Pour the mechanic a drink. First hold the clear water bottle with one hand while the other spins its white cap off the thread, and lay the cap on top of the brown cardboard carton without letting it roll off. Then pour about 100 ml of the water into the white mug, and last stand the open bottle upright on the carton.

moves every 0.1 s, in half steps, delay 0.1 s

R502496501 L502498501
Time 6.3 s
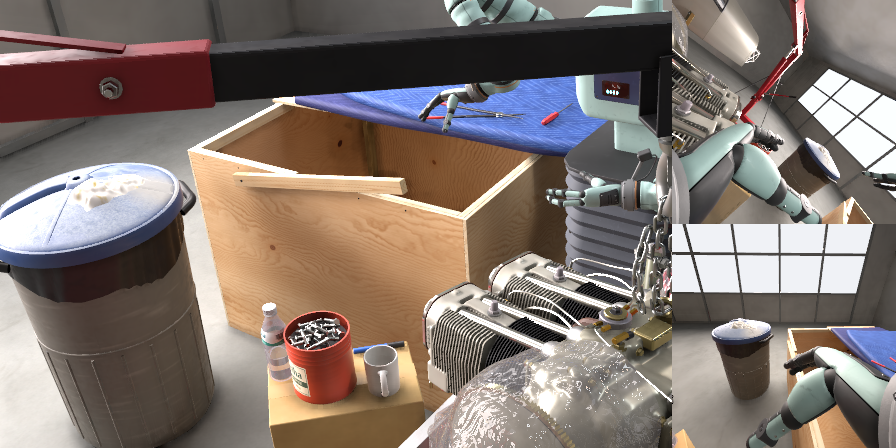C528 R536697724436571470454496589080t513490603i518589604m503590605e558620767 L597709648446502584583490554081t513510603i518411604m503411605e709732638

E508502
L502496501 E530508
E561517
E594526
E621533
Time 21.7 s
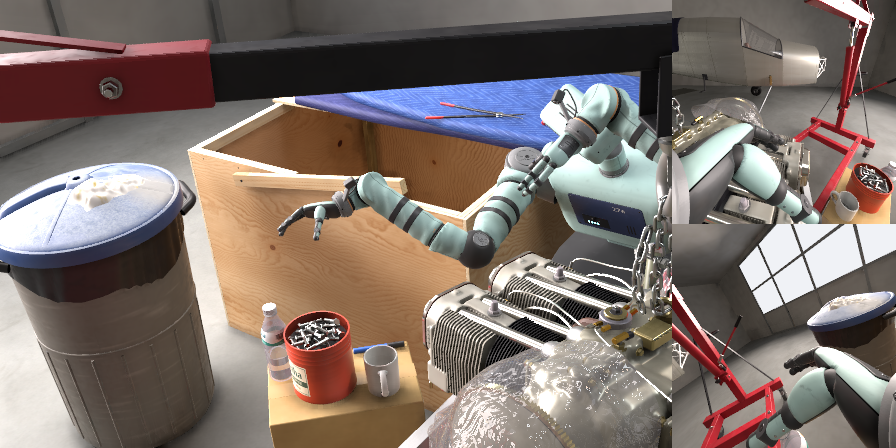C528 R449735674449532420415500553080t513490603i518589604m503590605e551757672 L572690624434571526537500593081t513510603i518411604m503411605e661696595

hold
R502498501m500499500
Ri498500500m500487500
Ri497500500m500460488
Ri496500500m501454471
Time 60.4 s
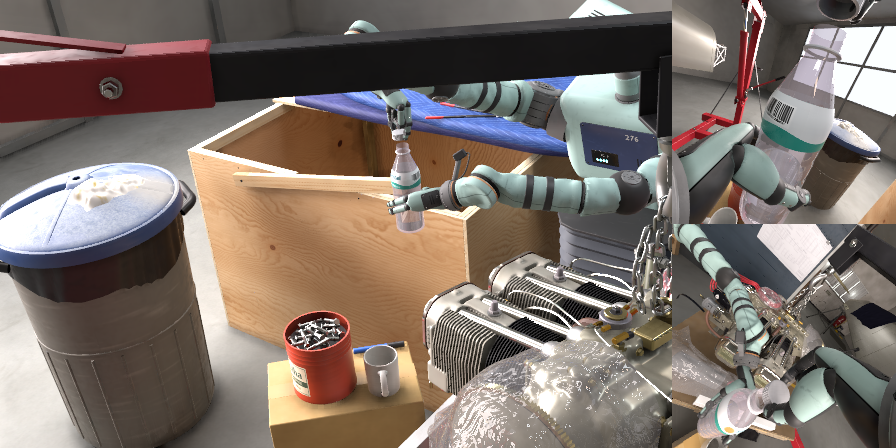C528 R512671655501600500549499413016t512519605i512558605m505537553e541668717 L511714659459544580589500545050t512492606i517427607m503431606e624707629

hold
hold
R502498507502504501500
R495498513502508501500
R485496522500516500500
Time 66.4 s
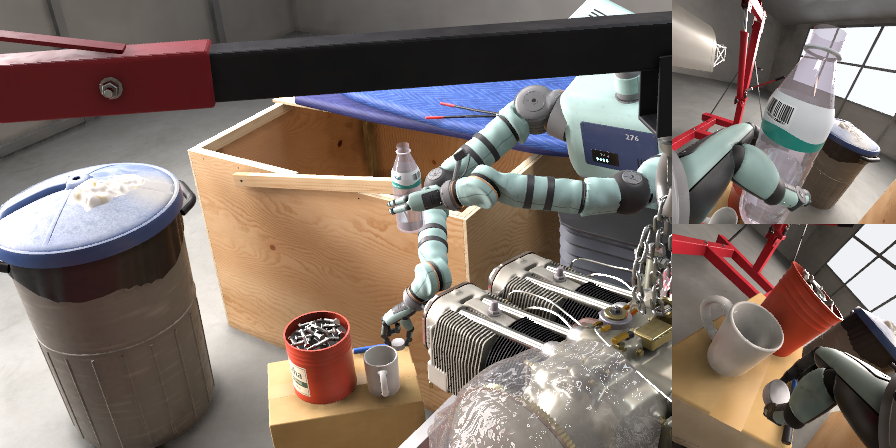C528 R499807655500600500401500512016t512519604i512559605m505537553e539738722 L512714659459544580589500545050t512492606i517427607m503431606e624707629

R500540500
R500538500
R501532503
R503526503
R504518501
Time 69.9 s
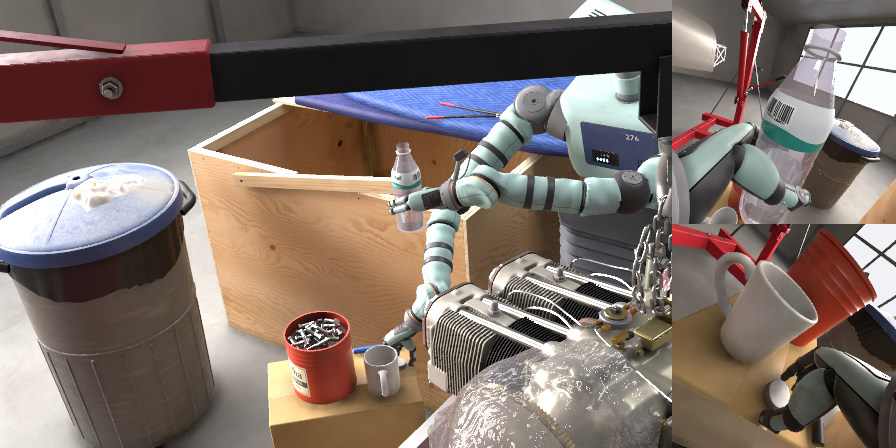C528 R498821655500600500401500512028t513511604i512569606m505536562e545744717 L512714659459544580589500545050t512492606i517427607m503431606e624707629

R503454503499500502500t501510499i501491499m500500498e481480512
R501444509501498504500t500502500i500497500m500501500
R498432518502492507500t500497500i500502500m500500501
R495424526500488511500
R491418535499484515500
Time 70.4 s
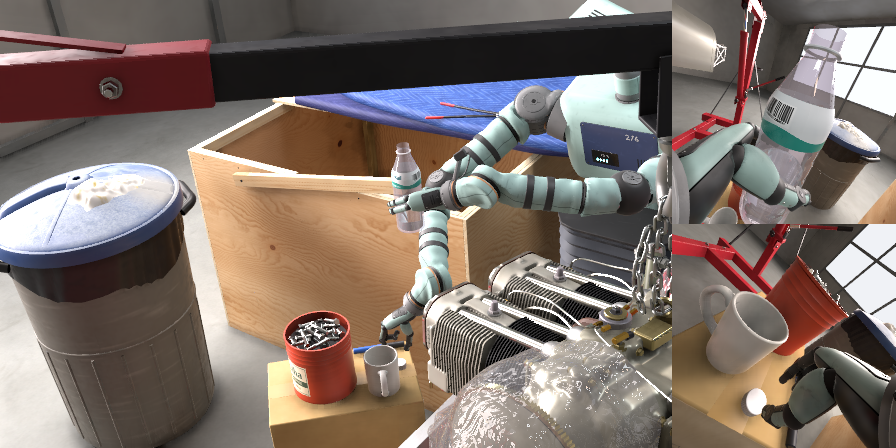C528 R498809657497600500400497509022t513515604i513564605m505537562e539738724 L512714659459544580589500545050t512492606i517427607m503431606e624707629

R489412543496482516500t500497500i500502500
R485412546492482510500t500492500i500508500e471446574
R483416547486482503500t500487500i500513500
R482422549481484495500t500484500i500516500
R480428548476484489500t500483499i500516498
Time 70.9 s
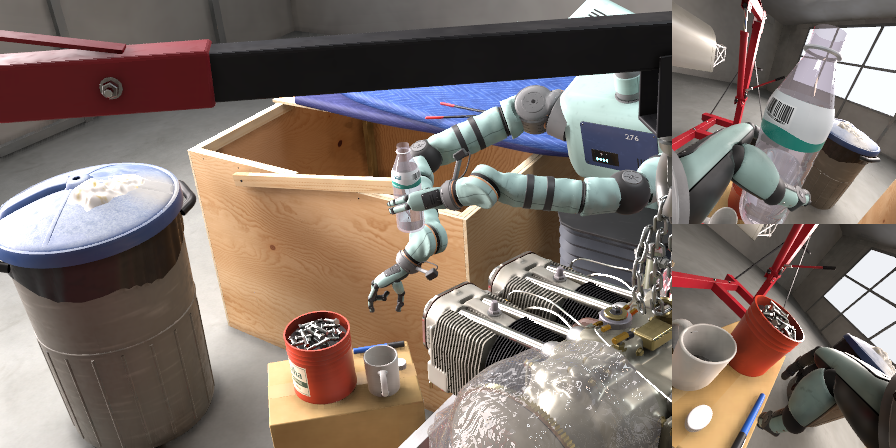C528 R493784669487599489401486492040t513503604i513576606m505536563e529722751 L512714659459544580589500545050t512492606i517427607m503431606e624707629

R480430548473484488500
R480428548469486485500
R480428548469486485500
R480428548471484485500
R482428544471484485500
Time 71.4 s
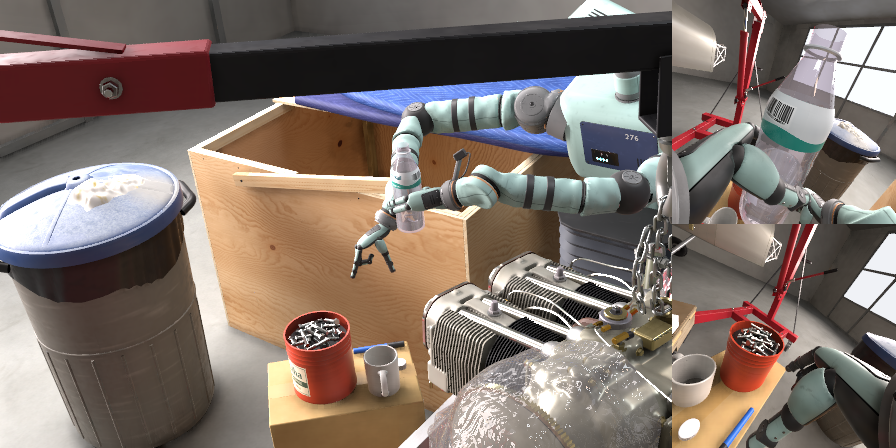C528 R488768680501594465402494482060t513489603i513587604m505536563e531709770 L512714659459544580589500545050t512492606i517427607m503431606e624707629

R484426539469484486500
R492420527469486486500
R502414513471486487500
R512408496471486487500
R523404483471486487500
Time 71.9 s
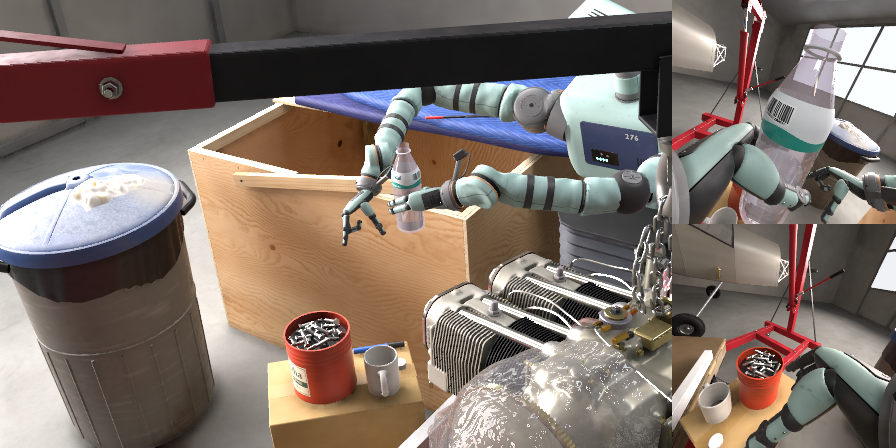C528 R486745688521578441405501468060t513489603i513587604m505536563e538692783 L512714659459544580589500545050t512492606i517427607m503431606e624707629

R528402476473486488500
R529402472473486488500
R531402473473486488500
R531402473471486487500
R529404472471486487500
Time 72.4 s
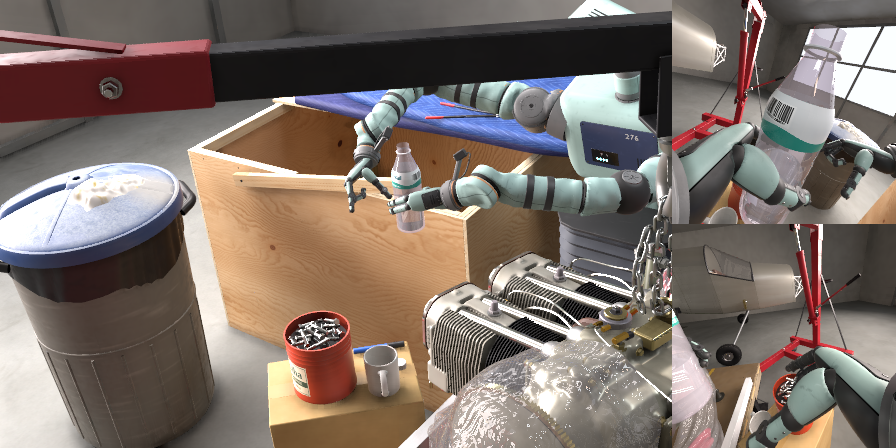C528 R493718680537558428411502455060t513489603i513587604m505536563e540688784 L512714659459544580589500545050t512492606i517427607m503431606e624707629

R529406474473486486500e491506488
R528414476476488489500
R525426479480490491500
R518450485486492493500e488522487
R512468491491496497500e489524490
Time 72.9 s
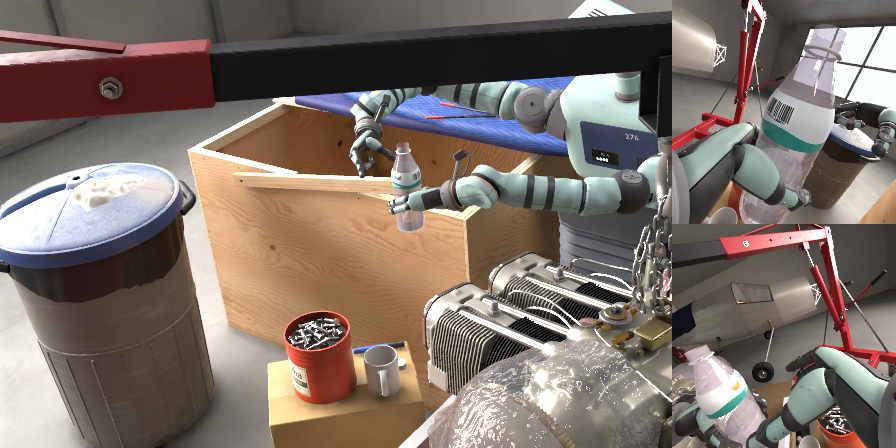C528 R500696674551537422416500445060t513489603i513587604m505536563e538689782 L512714659459544580589500545050t512492606i517427607m503431606e624707629

R507484498494498498500
hold
R504496501
hold
hold
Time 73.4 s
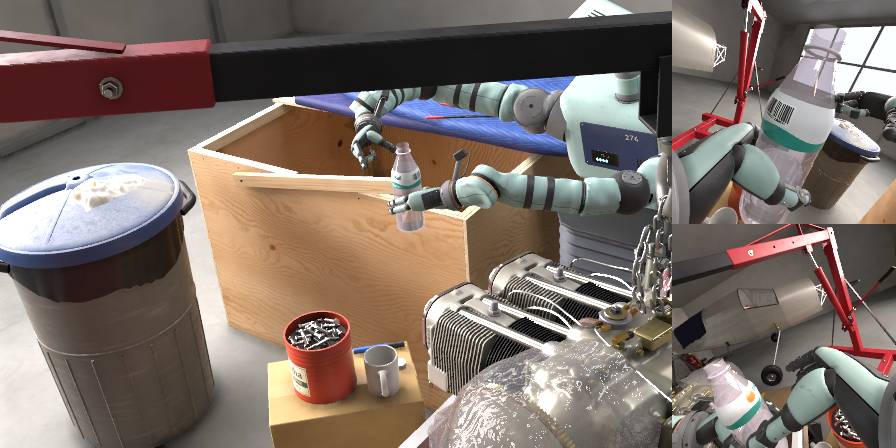C528 R501693673553534422417500444060t513489603i513587604m505536563e538690782 L512714659459544580589500545050t512492606i517427607m503431606e624707629

hold
R504498501
R506498502
hold
hold
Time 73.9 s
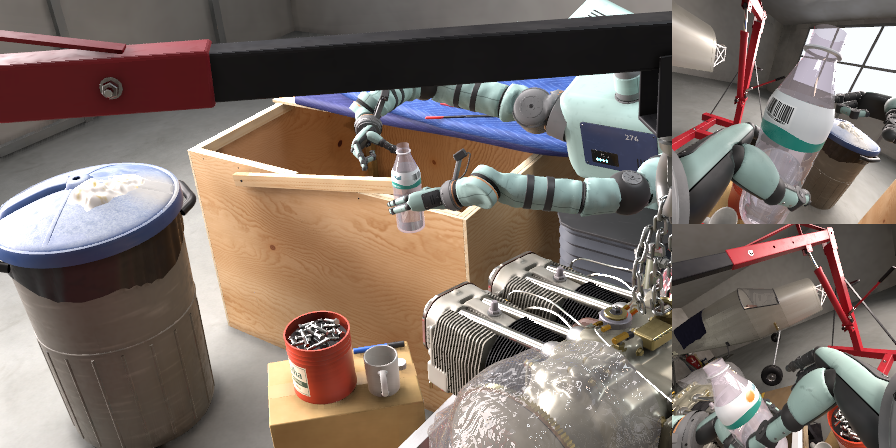C528 R501694673553534422417500444060t513489603i513587604m505536563e538690782 L512714659459544580589500545050t512492606i517427607m503431606e624707629

hold
hold
hold
hold
hold
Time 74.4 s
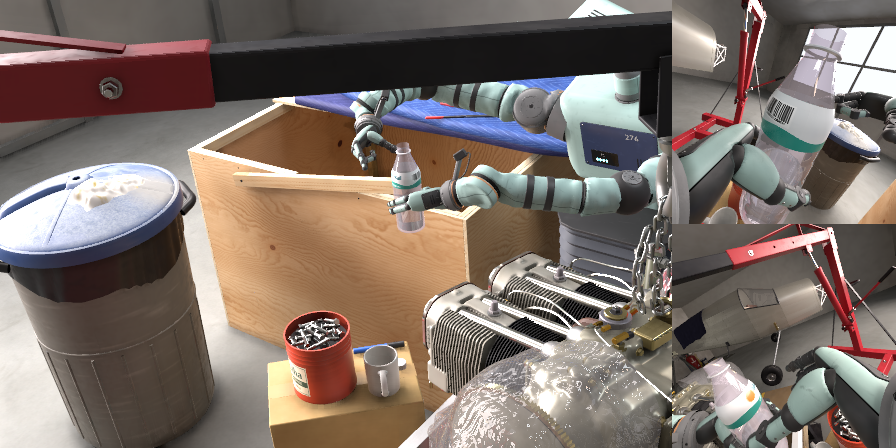C528 R501694673553534422417500444060t513489603i513587604m505536563e538690782 L512714659459544580589500545050t512492606i517427607m503431606e624707629

Ri501502499m500500502
Ri502502500m499503517
Ri504502500m498517534
Rm499545537
Ri503501500m499545524
Rm500535508
Rm500517500
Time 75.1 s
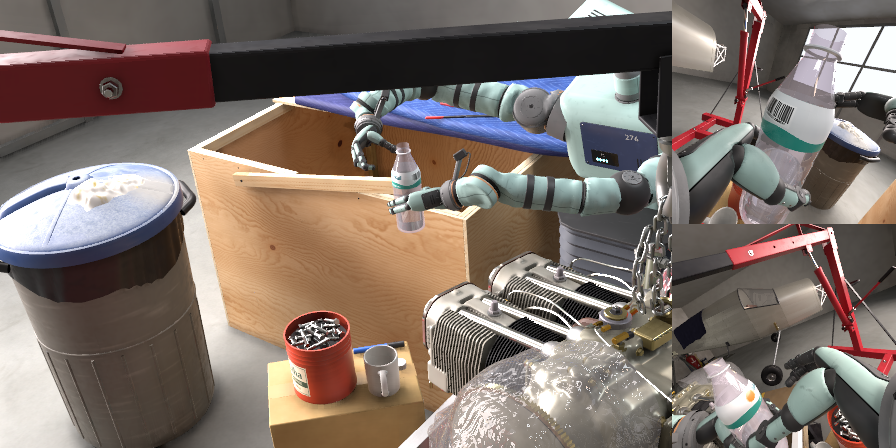C528 R501694673553534422417500444080t513489603i517589604m503578606e538690782 L512714659459544580589500545050t512492606i517427607m503431606e624707629

hold
hold
R508500495m500501500
R516502485
R526506471e485524482
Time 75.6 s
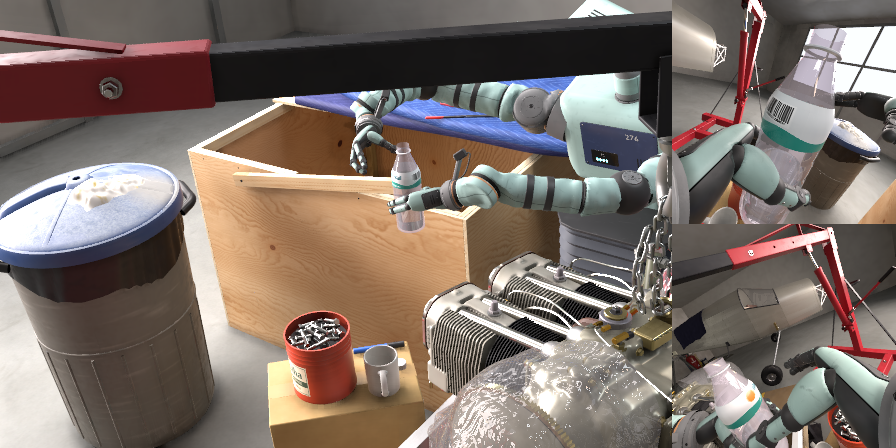C528 R502694672553534422417500444080t513489603i518589604m503590605e537691781 L512714659459544580589500545050t512492606i517427607m503431606e624707629

R534512459e483526477
R539516451e483514470
R541514445t500504501i500497501m500497500e483510466
R539510451t500508502i500498501m500498500e483510466
R535508455t500515503i500493502m500496501
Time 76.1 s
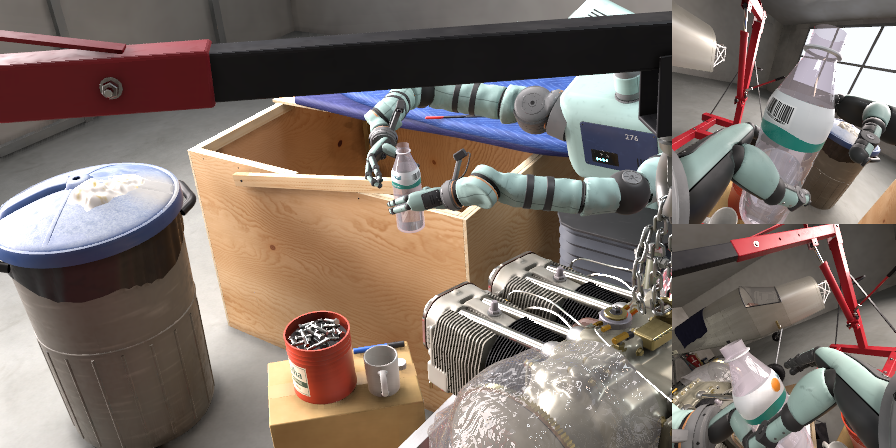C528 R511698659553534422417500444080t513491604i518588605m503588605e533694774 L512714659459544580589500545050t512492606i517427607m503431606e624707629

R528504465t500507500i500495500m500495500
R522500476i500497500m500495500
R516498485t500500499i500505499m500496500
R512496491t500504500m500495500
R508496496t500505500m500495500 Lt504481500
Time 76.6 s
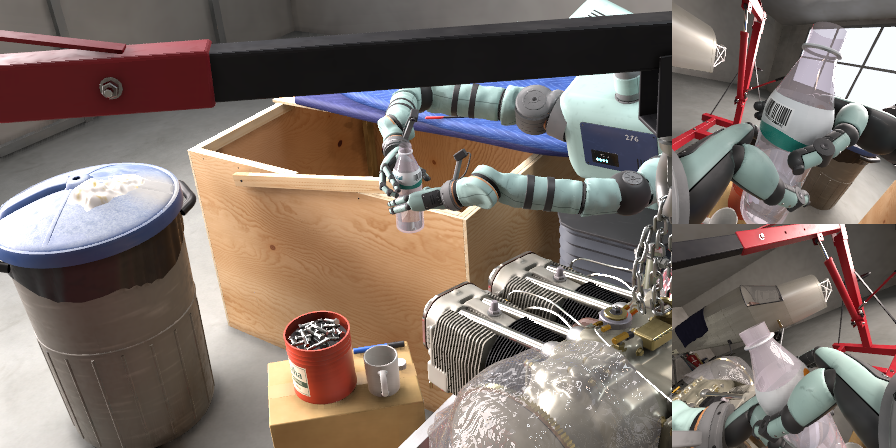C528 R516700652553534422417500444069t513500604i518582606m503583605e532694770 L512714659459544580589501545050t511492605i517427607m503431606e624707629

Rt500505500m500495500
Rt500499500m500495500
Rm500495500
Rm500495500
Rm500495500
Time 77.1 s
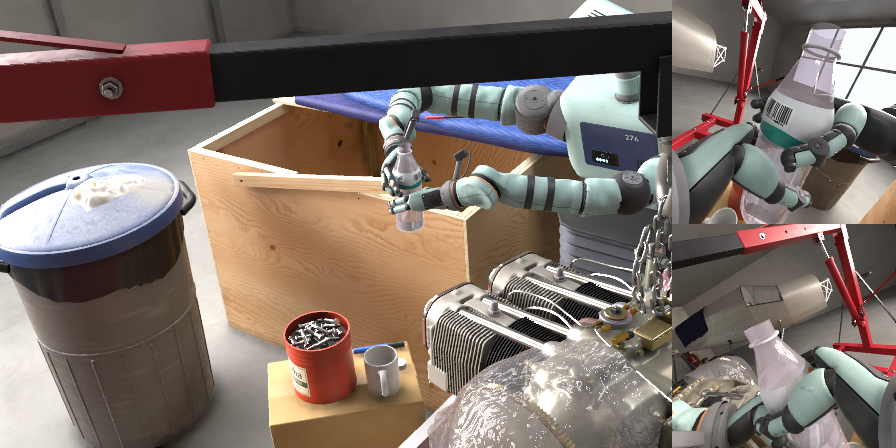C528 R516700651553534422417500444065t513503605i518586605m504574605e532694770 L512714659459543580589501545051t512493606i517427607m503431606e624707629

Rm500495500
Rm500495500 Lt504479499i501507501
Rm500495500
Rm500495500
Rm500495500
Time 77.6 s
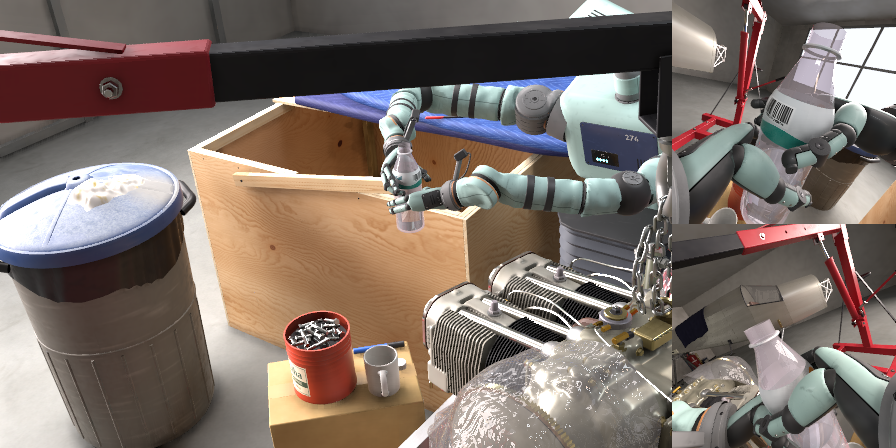C528 R516700651553534422417500444062t513502605i518586605m504568605e532694770 L512714659459543580589501545052t512493606i518426607m503431606e624707629

Rm500495500
Rt500507500i500497501m500498499
Rt501518499i500490502m500495498
Rt501527497i499483503m500492497
Rt501524497i499484502m500490497
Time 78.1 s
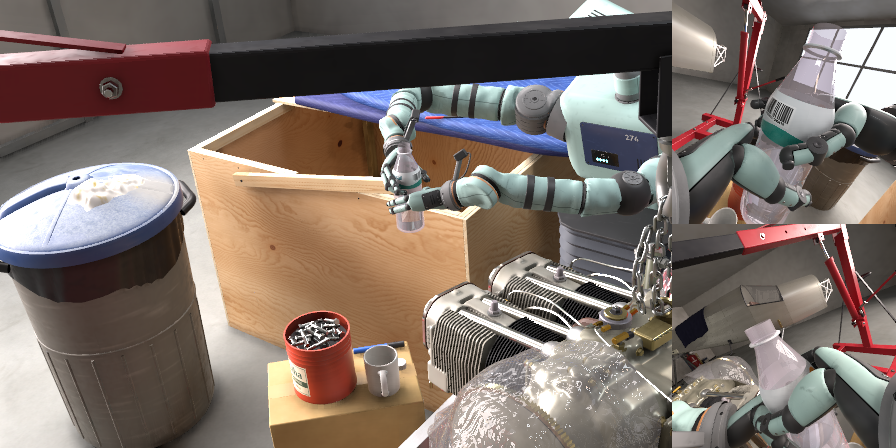C528 R516700651553534422417500444050t513509604i518581607m504564605e532694770 L512714659459543580589501545052t513493606i518425607m503431606e624707629

Rt501523496i500484500m500485496 Lt502485500i500506501m500508499
Lt501495500i500502500m500503500
Ri500491500m500485496 Lt500501500i500499500m500499500
Rt500522496i500495500 Lt500501500m500499500
Lt500501500i500499500m500498499
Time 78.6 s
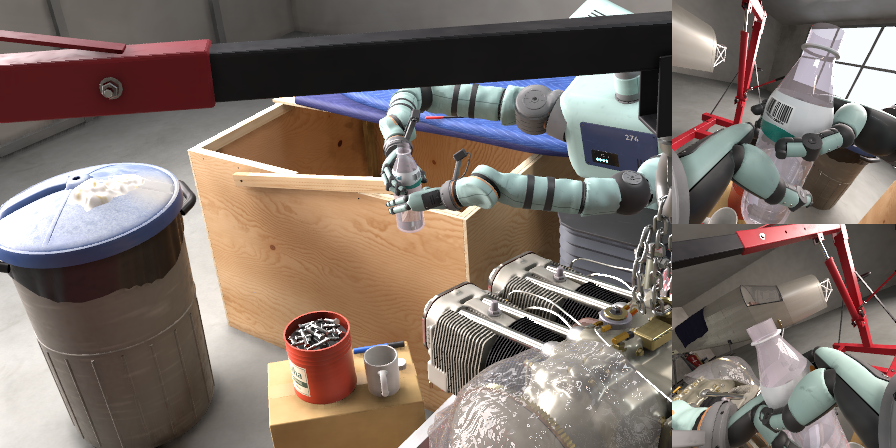C528 R516700651553534422417500444041t514513604i517571607m503563605e532694770 L512714659459544580589500545054t513494606i517424607m503431607e624707629

Lt500501501i500499500m500498500
Lt500506500i501497499m500493499
Lt500511498i501493498m500482498
Lt501513496i501491497m500480498
R504496499 Li500490497m500488499
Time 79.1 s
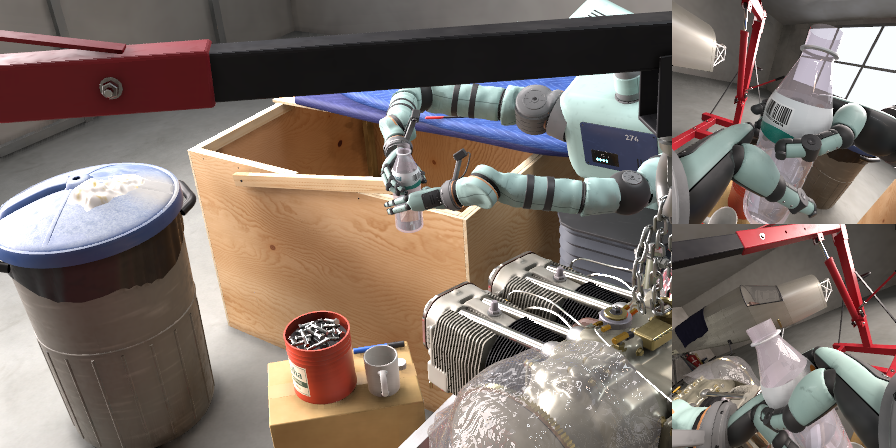C528 R516700651553534422417500444041t512514604i517572606m503563606e532694770 L512714659459544580589500545075t512504605i518416606m503417605e624707629

Lt500504499i500495499m500497500
Li500499500
hold
hold
Li500501500
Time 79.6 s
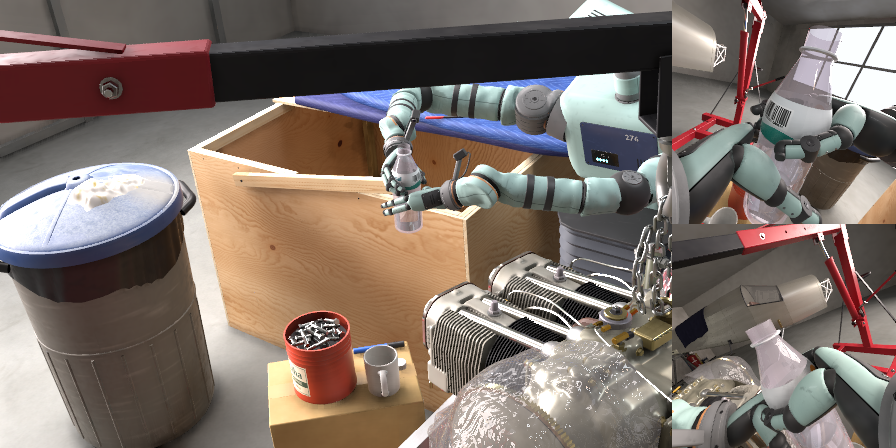C528 R516700651553534422417500444041t512514604i517573606m503563606e532694770 L512714659459544580589500545081t512511603i518410604m503410605e624707629

hold
Li499501500
Rt501520497
hold
Li500499500
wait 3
L507494498i501501500
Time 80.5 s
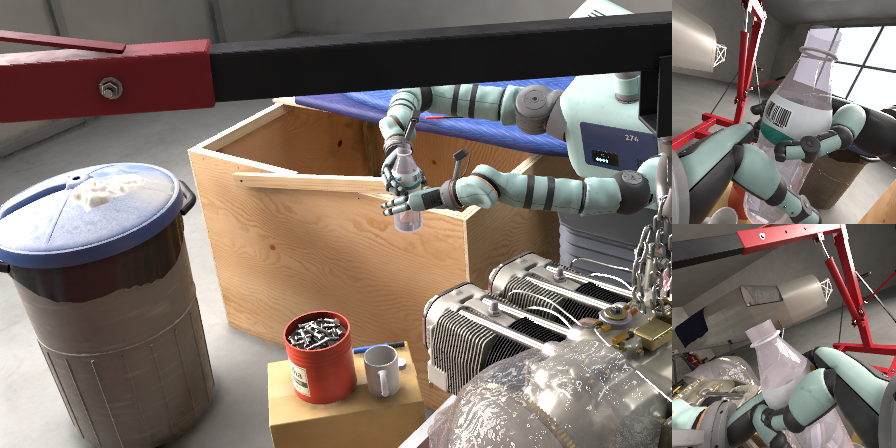C528 R516700651553534422417500444042t512513604i517573606m503563606e532694770 L512714659459544580589500545081t512510603i517410604m503410605e624707629

L510492491
L516486480
L522478470i500499500e511490481
R504496501 L527472461
R501500503502502501500 L532468454
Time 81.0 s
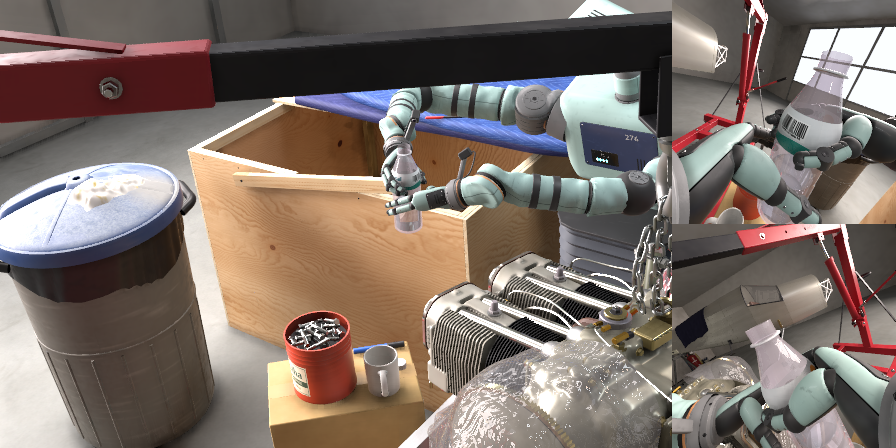C528 R516700651553534422417500444042t512513604i517573606m503563606e532694770 L515710652459544580589500545081t512510603i518410604m503410605e627705624

R492512504508504503500 L541462453499496497500
R484524509515506505500 L548454456497490497500
R474538514521510508500 L559444462493484495500
R466552517526514510500 L570436466492480493500
R461560520530514511500 L577434469492476493500
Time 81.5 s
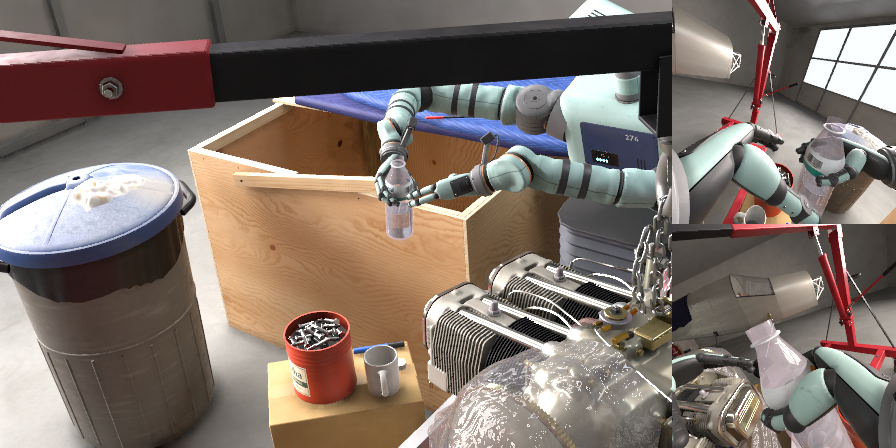C528 R511709653546545424414503449042t512513604i517573606m503563606e532693770 L526699641453548574584499554081t512510603i518410604m503410605e637698613

R457562518531516514500t503520497 L581430472490474492500
R457564518532516512500 L581428472489474490500e570418479
R457566518534516512500 L578430473491474490500
R460568517534516512500 L572436477490476492500
R465572513532516512500 L561446480492480493500
